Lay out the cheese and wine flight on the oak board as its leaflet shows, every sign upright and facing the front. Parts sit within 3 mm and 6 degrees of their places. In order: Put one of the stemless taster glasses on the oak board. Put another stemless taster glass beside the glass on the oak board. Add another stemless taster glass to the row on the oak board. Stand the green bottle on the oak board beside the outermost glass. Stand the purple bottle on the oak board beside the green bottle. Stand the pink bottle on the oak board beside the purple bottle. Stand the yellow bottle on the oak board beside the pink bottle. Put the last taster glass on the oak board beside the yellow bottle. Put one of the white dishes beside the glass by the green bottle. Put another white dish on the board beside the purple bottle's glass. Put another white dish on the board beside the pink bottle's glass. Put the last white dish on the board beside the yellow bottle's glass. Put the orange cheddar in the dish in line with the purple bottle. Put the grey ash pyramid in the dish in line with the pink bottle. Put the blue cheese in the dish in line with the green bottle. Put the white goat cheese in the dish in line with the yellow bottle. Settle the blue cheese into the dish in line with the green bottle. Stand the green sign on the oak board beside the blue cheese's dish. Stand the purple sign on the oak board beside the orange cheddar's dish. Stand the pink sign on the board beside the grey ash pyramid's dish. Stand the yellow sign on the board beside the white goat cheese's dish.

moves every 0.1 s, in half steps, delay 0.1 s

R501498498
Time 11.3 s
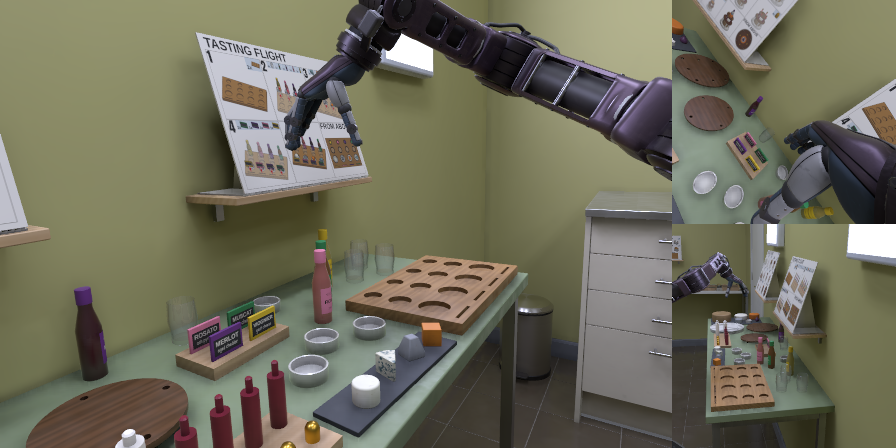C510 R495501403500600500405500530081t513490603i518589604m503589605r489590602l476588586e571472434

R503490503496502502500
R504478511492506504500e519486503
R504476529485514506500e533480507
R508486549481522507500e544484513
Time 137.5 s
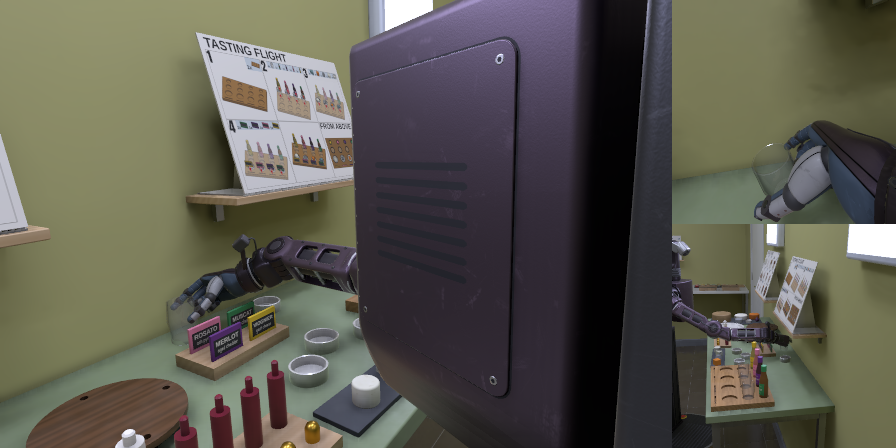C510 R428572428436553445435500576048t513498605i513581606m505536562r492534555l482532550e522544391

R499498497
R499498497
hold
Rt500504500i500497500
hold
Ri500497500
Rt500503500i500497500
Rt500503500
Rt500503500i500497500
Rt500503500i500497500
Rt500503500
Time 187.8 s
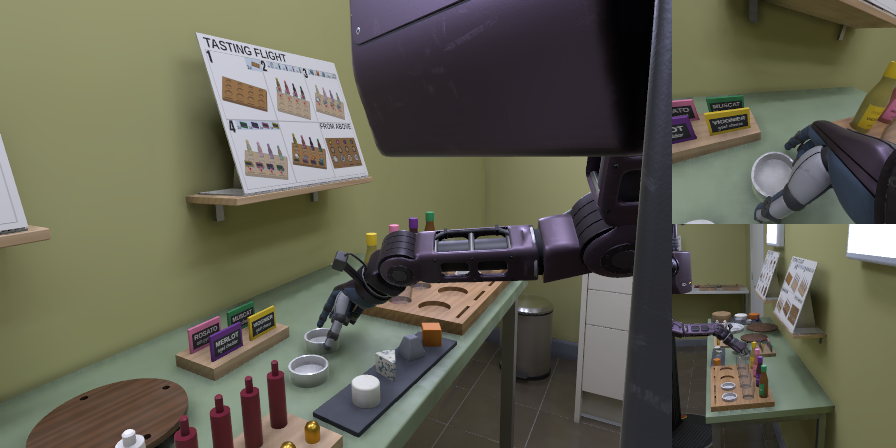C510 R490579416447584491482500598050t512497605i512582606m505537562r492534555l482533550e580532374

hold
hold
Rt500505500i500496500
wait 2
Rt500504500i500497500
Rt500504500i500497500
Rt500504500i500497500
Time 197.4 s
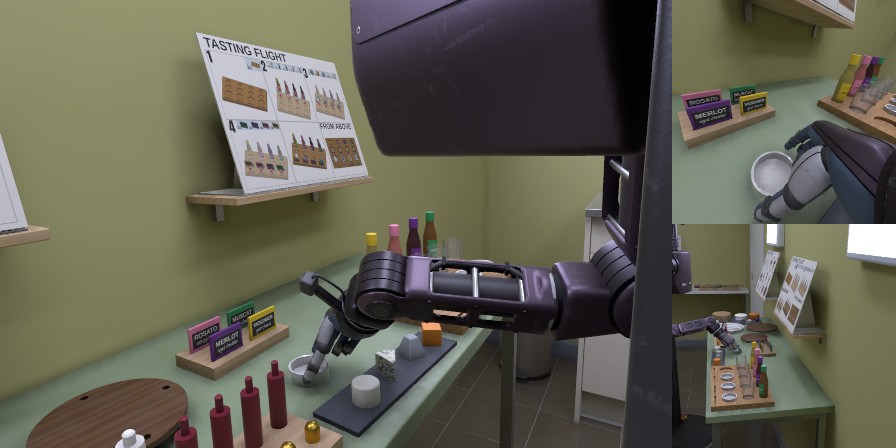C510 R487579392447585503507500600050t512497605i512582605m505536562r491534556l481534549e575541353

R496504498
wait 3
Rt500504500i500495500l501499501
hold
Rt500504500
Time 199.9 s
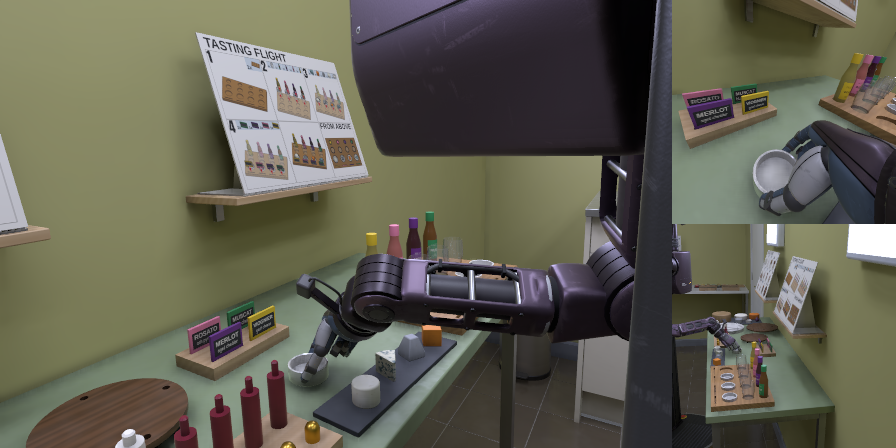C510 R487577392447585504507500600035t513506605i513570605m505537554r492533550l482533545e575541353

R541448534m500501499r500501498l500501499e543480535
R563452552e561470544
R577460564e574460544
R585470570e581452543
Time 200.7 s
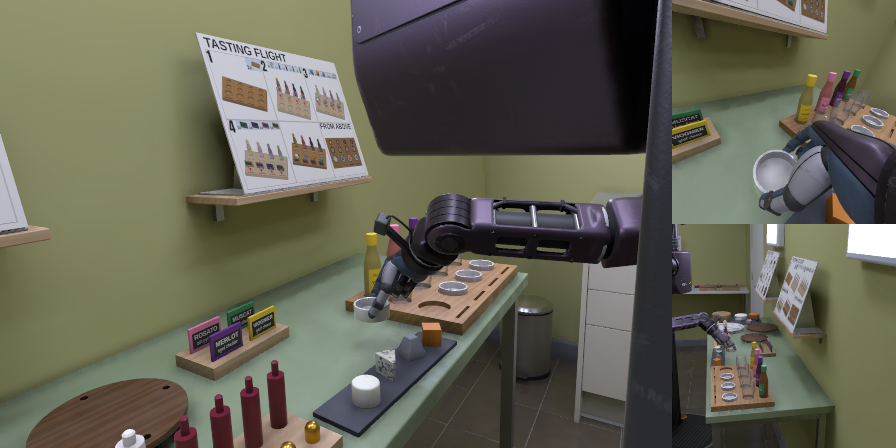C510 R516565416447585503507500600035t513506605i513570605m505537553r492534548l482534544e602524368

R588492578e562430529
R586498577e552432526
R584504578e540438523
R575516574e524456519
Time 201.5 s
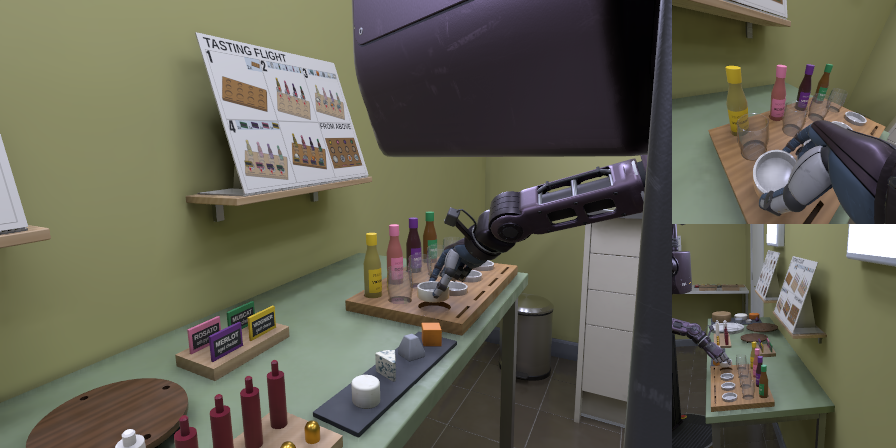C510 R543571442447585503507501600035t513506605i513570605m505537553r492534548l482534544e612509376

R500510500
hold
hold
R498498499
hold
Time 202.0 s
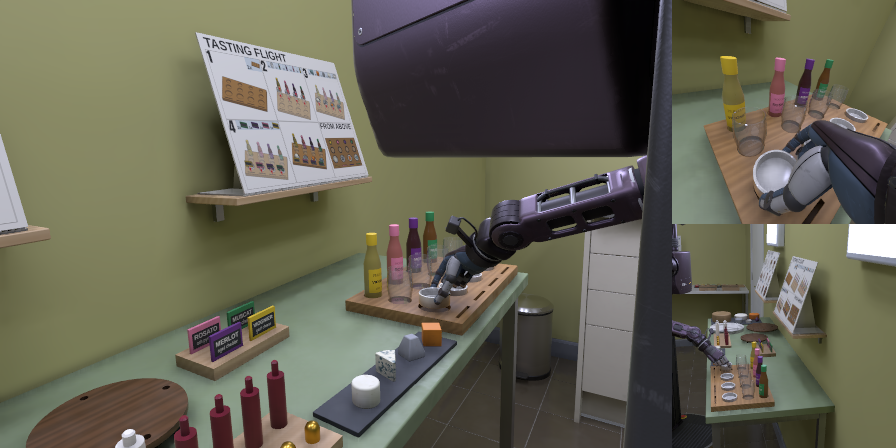C510 R543572442447585503507500600035t513506605i513570605m505537553r492534548l482534544e611510376

hold
R499504502
R500508504
R501510503
R498508499
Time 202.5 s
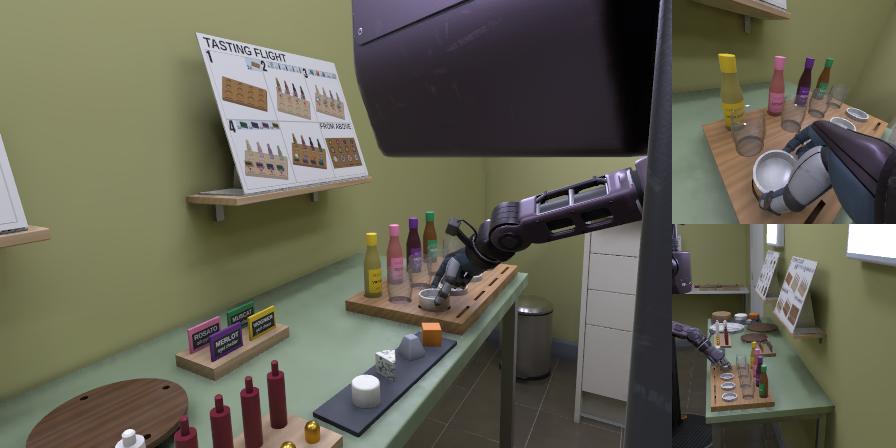C510 R543573443447585504507500600035t513506605i513570605m505537553r492534548l482534544e611511376

R499510497
R498510499
R498510499
R498508499
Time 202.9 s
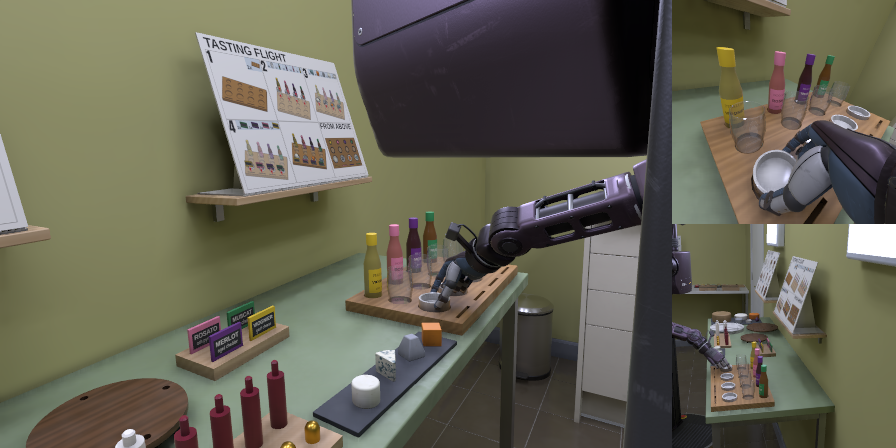C510 R543575443447585503507500600035t513506605i513569605m505537553r492534548l482534544e610512375

hold
hold
hold
R499500497
R499498497
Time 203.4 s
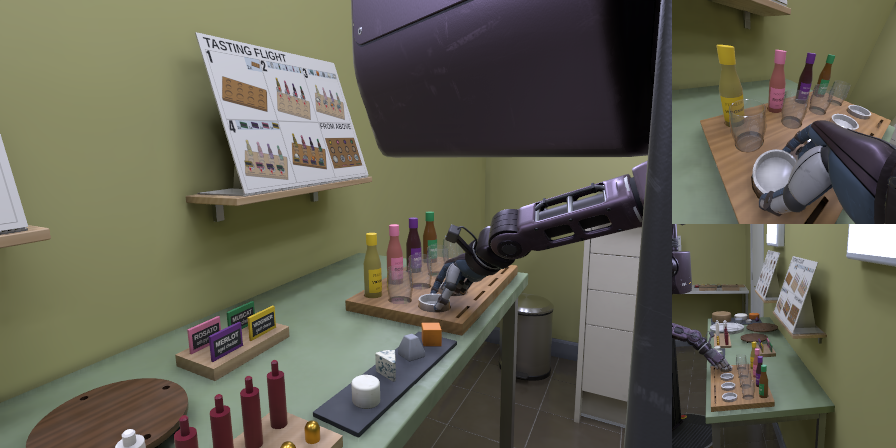C510 R543576442447585504507500600035t512506605i513569605m505537553r492534548l482534544e610512375

R499500497
hold
R499500497
hold
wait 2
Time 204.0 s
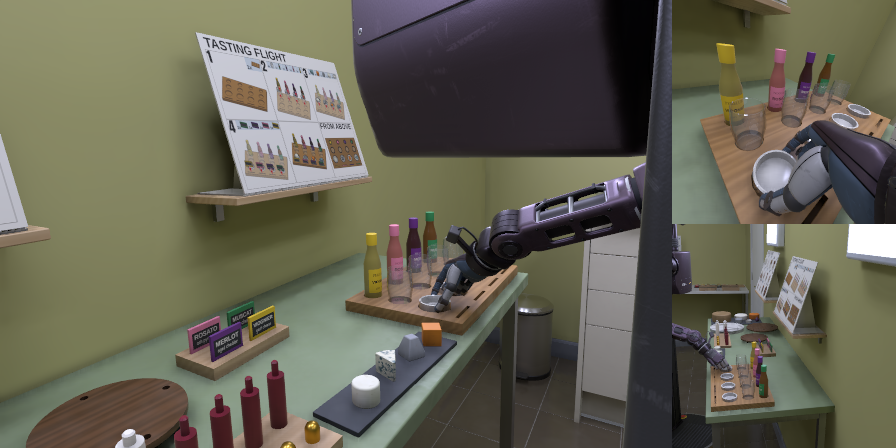C510 R543576442447585503507500600035t513506605i513569605m505537553r492534548l482534544e610512375

R498498499t501510500i500491500
Rt499500500i500500501
Rt500498500i500502500
R501494498t500496500i500503500
R510480498500498500500t500492500i500509499m500499502r500500502l500500501
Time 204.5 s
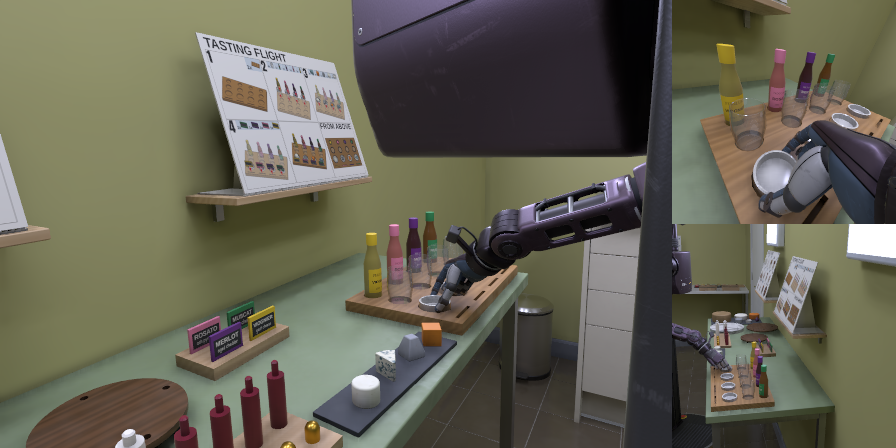C510 R543576442447585504507500600039t512503605i512572606m505537553r492534548l482534544e610512375

R518466496501496498500m500500505r500500503l500499503
R514462489501484494500t500498500i500505500m500499506r500499503
R505466480500472487500m500500505r500500505l501498503
R498474477501464485500m500500504l501499502
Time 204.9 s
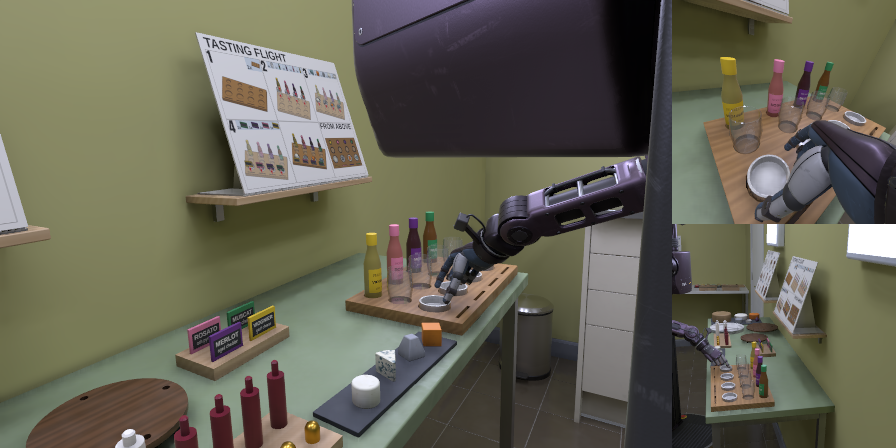C510 R546569440451587499497500600047t512498605i512580605m505536559r492533552l482533547e615504378

R495480475502462483500m500500503l501499502
R490484475503460486500r500500502
R489484474503458486500l500500501
R487488473504458488500
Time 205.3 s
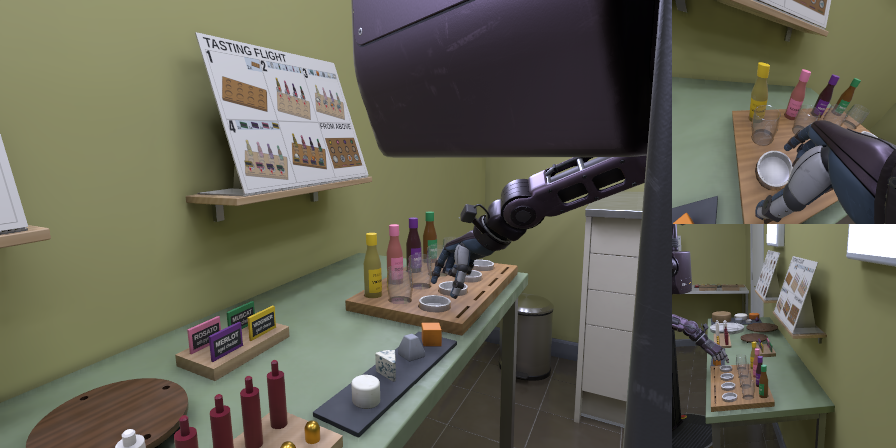C510 R545566435462592489471499596047t512499605i512579606m505536562r492534555l483532549e616495382

R485490472504460488500
R485492472505460489500l500501501
R485492472505458489500
R485494472505458489500
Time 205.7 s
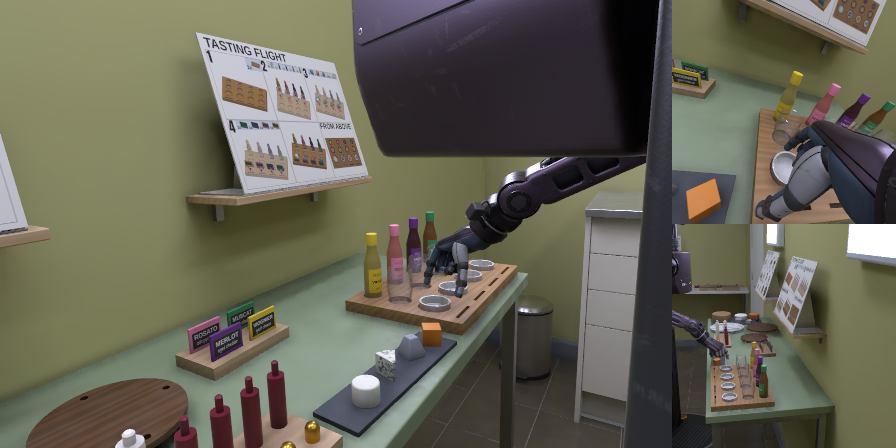C510 R543565430473595483446499584047t512499605i512579606m505536562r492534556l482533550e615490385

R483494471507458490500
R483496471509458491500
R481498470508458493500
R481498470508458493500
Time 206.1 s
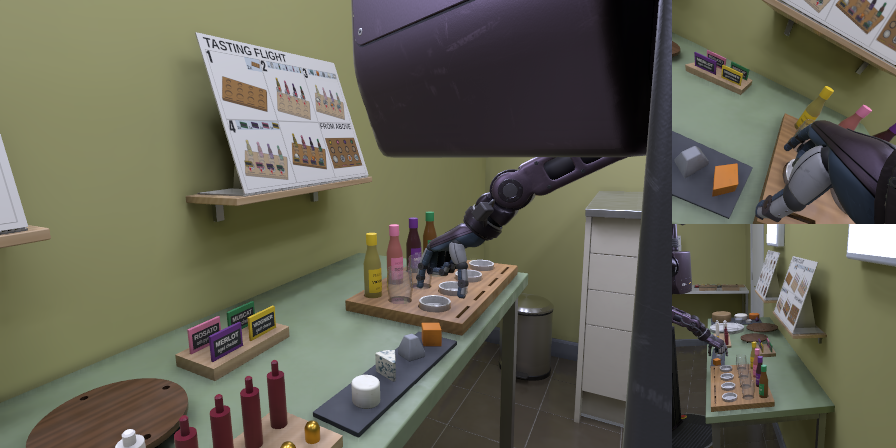C510 R540564425484597482425499566047t512499605i512579606m505536562r492534556l482533550e614489387

R481500470511458492500
R484500469511458492500
R484502469512460495500
R483504471512460495500
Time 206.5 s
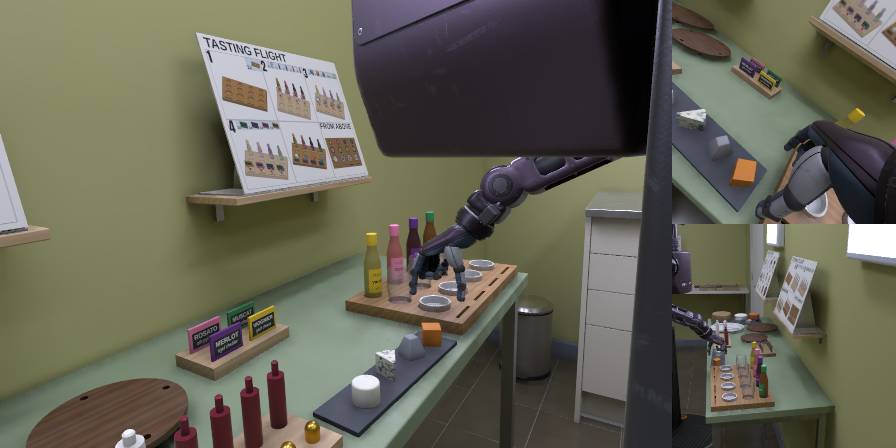C510 R538564420493599486409500542047t512499605i512579606m505536562r492534556l482533550e613490388

R483508471513460496500
R483512471516460495500
R485518472516464495500
R489526478513472496500
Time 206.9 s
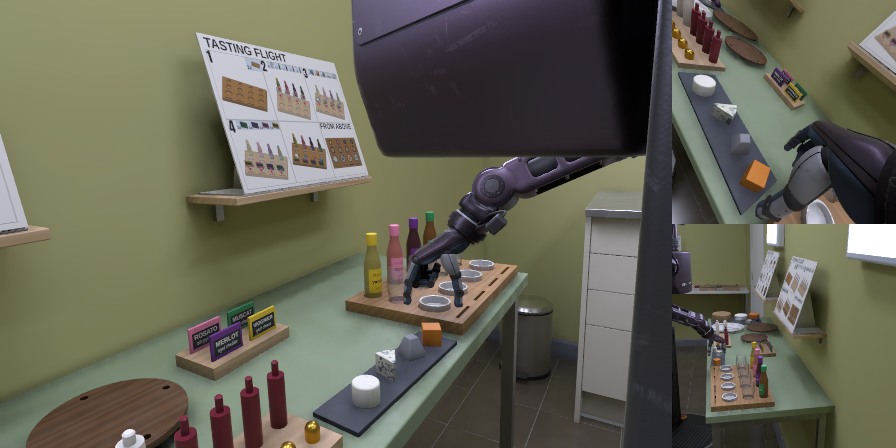C510 R535567415499600495401500517047t512499605i512579606m505536562r492534556l482533550e611492389

R492528485510482498500e488510505
R496518494506492501500
hold
hold
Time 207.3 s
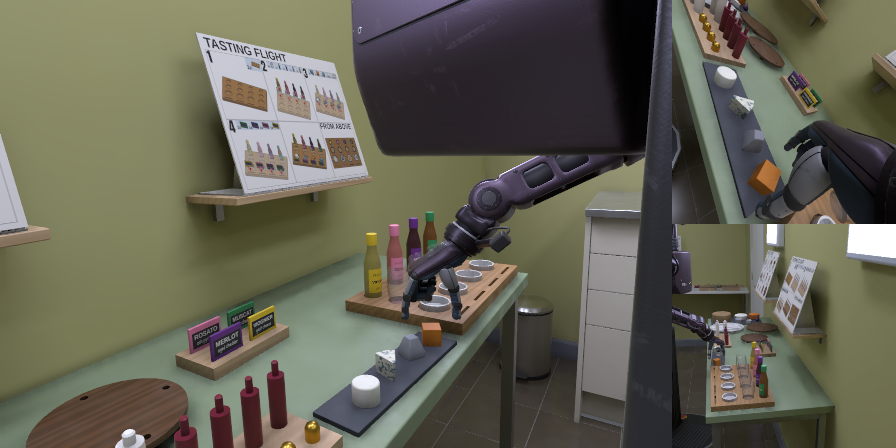C510 R534571413499600500400499508047t512499605i512579606m505536562r492534556l482533550e609493390

hold
Ri501501500m500500501
Rt500498500i502503500m499501510
R499500497t500494500i505506500m499511529
Rt500492499i506508499m499535540
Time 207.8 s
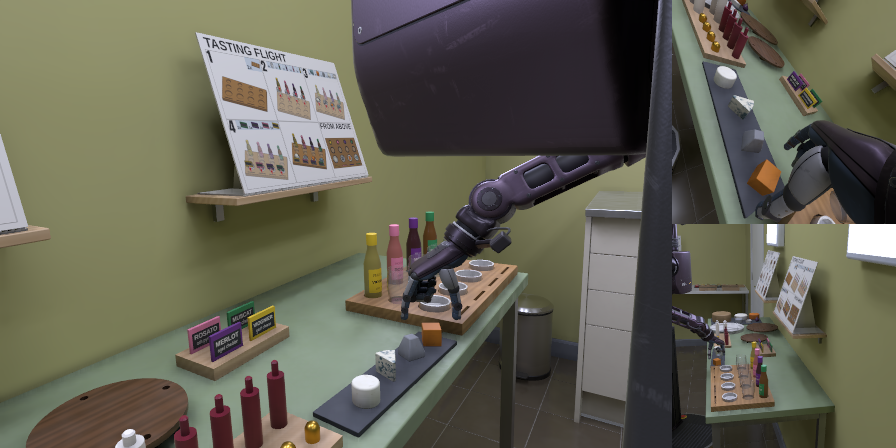C510 R534571413499600500400499509051t512496605i515583606m504537574r492534556l482533550e609493390

Rt501493499i505506499m501546533
Rm501538516
Rm501525502
Rt500499500
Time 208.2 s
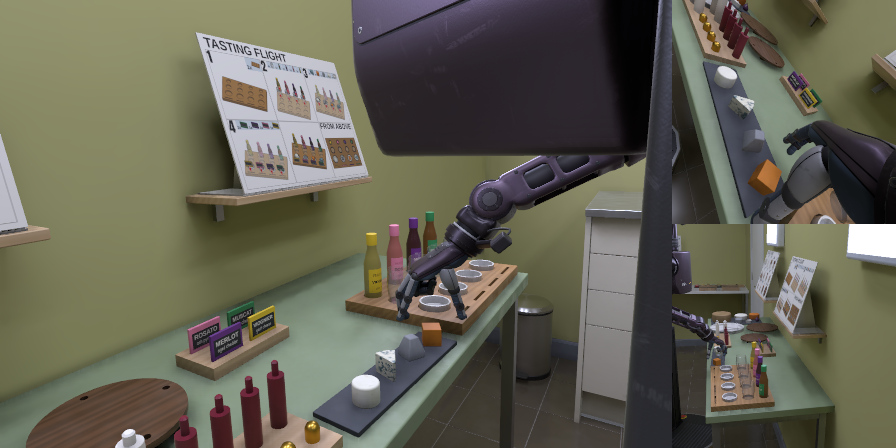C510 R534571413499600500400499509081t513490603i519589604m505584607r492534556l482533550e609493390

hold
R496506498501500498500t500516501i500488501m500490499
R496520498t500512501
R496530498501502498500t500511501i500488500m500489500
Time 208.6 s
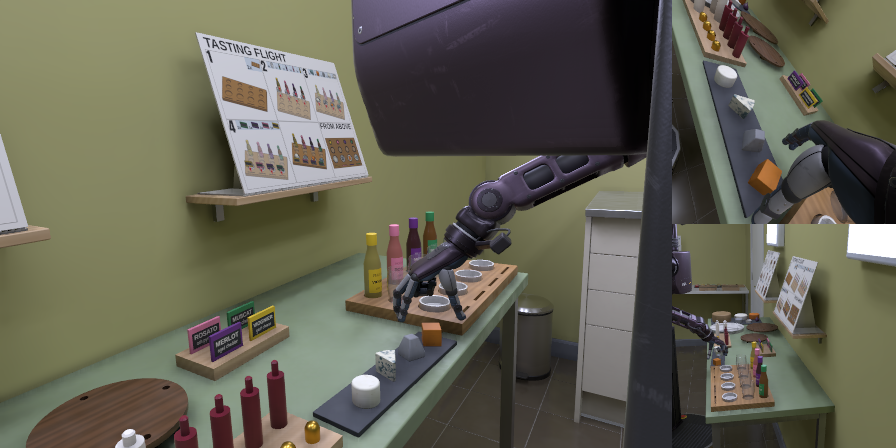C510 R534572413500600500400500509069t513498604i519579606m505581605r492534556l482533550e609494390

R498528499i501490499m500488500
R499518497t500510499i500501500m500499500
R499508497t500513498i500501501m500499500r500500499l500500499
Rt500497499i500496500m500496500r499500500l500500501
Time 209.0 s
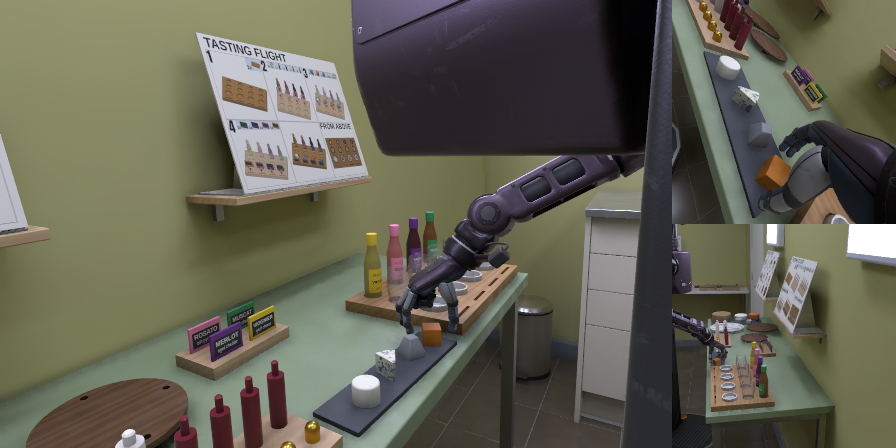C510 R534576413500600500400500509053t513510605i520575606m505575605r492534555l482533550e608496390

R498500499t500500499i500497500m500495500l500500501
Rm500495500
Rt500502500i500501500m500499500l500500499
Rt500507500i500496500m500497500r501500499
Rt500505501i500496500m500495500r501500500l501500500
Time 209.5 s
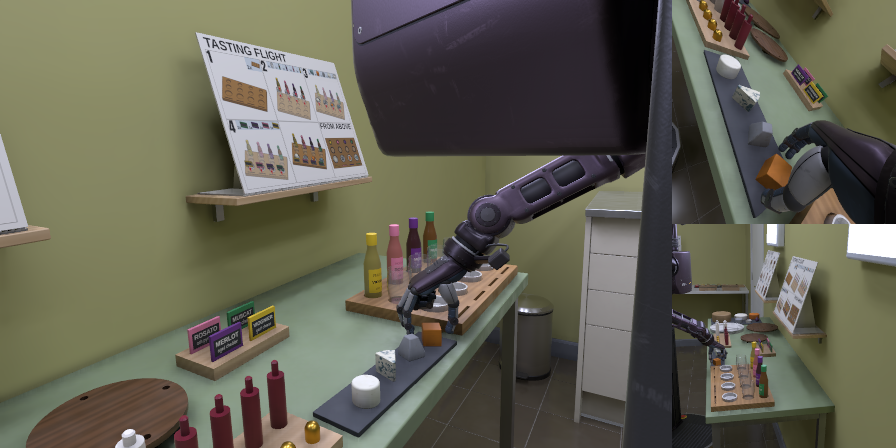C510 R534577413500600500400500509047t513510604i520571606m505569605r491534555l482533550e607497390

Rt500504500i500496500m500495500
Rt500504500i500495500m500495500
Rt500504500i500495500m500495500
Rt500504500i500495500m500495500
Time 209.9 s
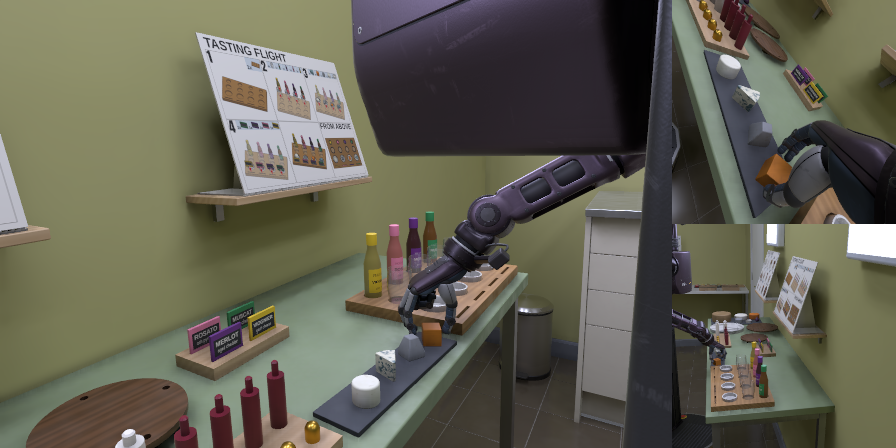C510 R534577413500600500400500509037t513515605i520566606m505564605r492534556l483533550e607496390

Rt500504500i500494500m500495500
Rt500504500i500494500m500495500
Rt500504500i500494500m500495500
Rt500499500i500494500m500499500
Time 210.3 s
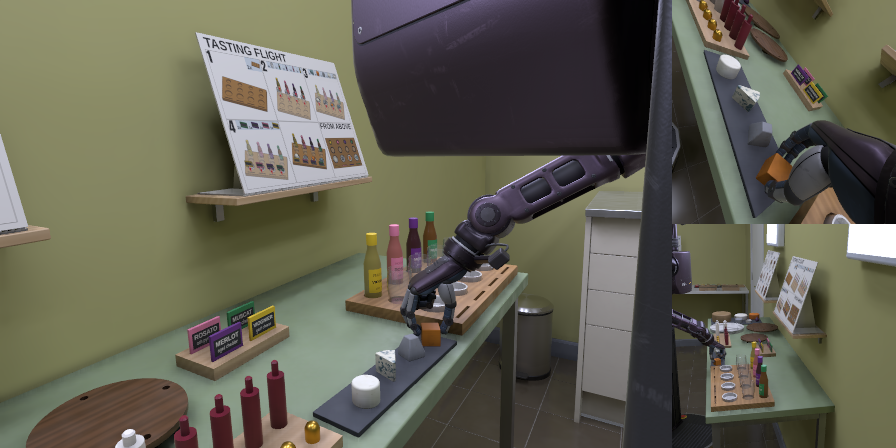C510 R534577413500600500400500509027t513519605i520559606m505558606r492534556l483533550e607496390

Rt500503499i500498499m500498499
Rt500508498i500497499m500497498r500500499l500500499
Rt501514497i499496499m500495498r500500497l500500498
Rt501515497i499494499m500494498
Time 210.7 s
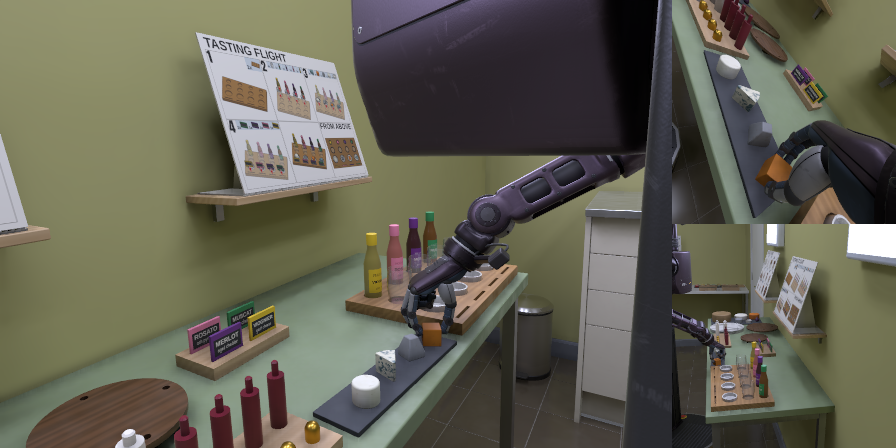C510 R534577413500600500400500509026t513519604i520557605m505557605r492534555l483533550e607496390

Rt501513497i499494498l500500498
Ri499493498r500500498l501500498
Rr500500498
Rr500500498l500500498
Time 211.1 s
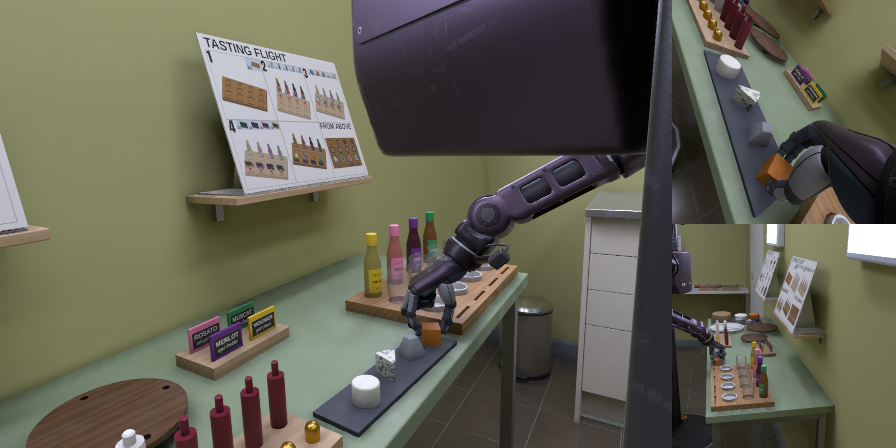C510 R534577413500600500400500509025t513520604i520557605m505557605r492534552l483533547e607496390

hold
R499494497r500500498l500500498
R498482499500502500500
R501470503500508500500r499500498l500501498
R504460511500522500500
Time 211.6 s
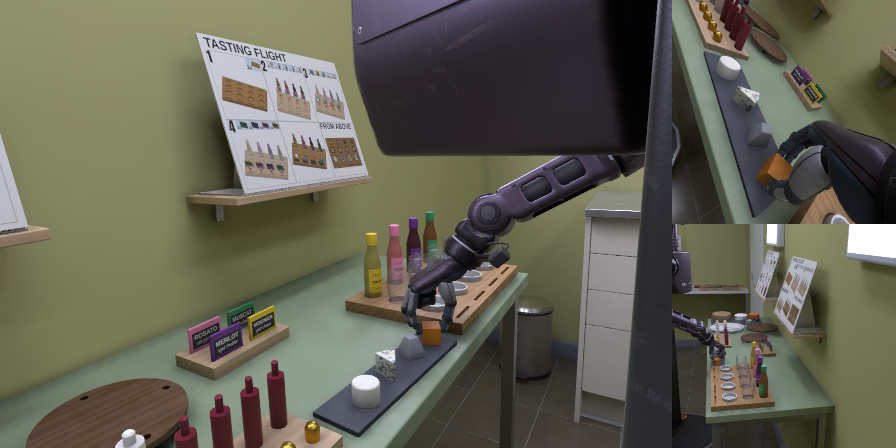C510 R534575413500600500401500510025t513520604i520557605m505557605r492533550l482533545e609495390

R511458519500532500500
R516460531500540500500r500501499l500501499
R520468539500542500500
R522474545500542500500
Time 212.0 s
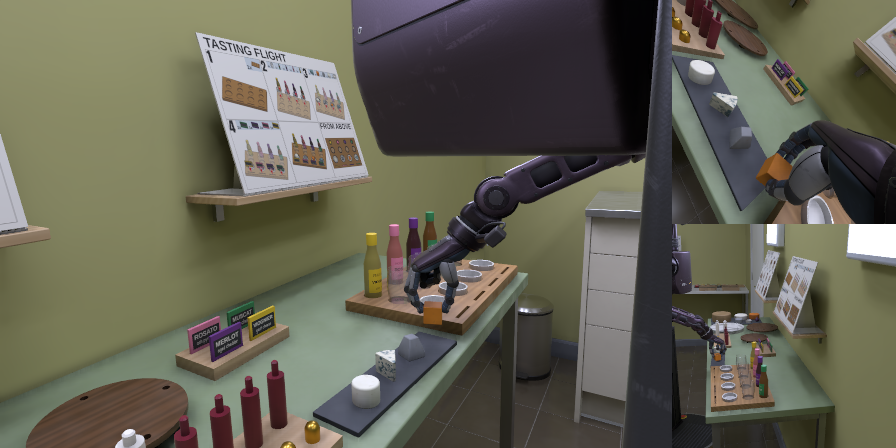C510 R537567418500600500405500532025t513520604i520557605m505557605r492534548l482534543e612491388

R524480550500542500500
R524486550500542500500
R524488550500544500500r500501499
R526492551501544498500
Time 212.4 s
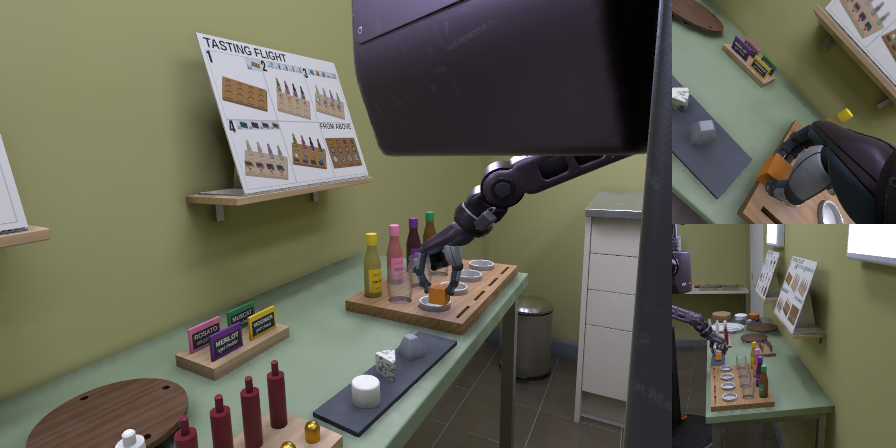C510 R542563428500600499418500558025t513520604i520557605m505557605r492534548l482535543e614490387

R526494551501542498500
R526496551501542498500
R525496553500544500500
R525498553500544500500
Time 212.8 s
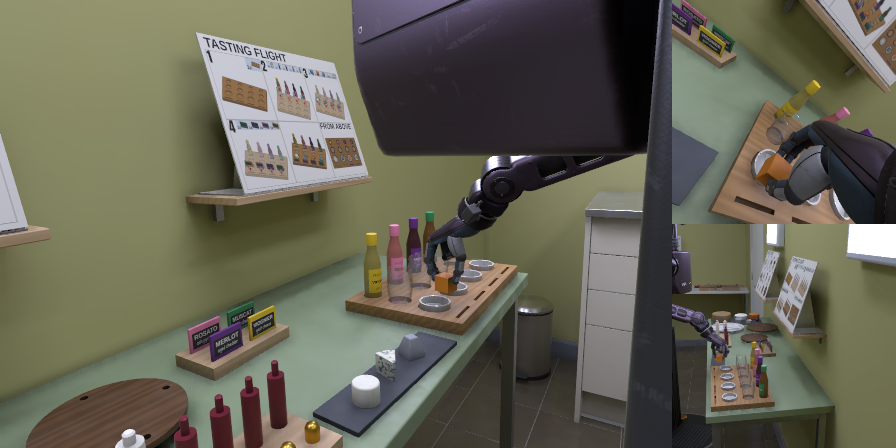C510 R547562438500600499438501579025t513520604i520557605m505557605r492535547l482535543e613492387

R526498551501542498500
R526498551501542498500
R527496552503542499500
R527498552502544501500
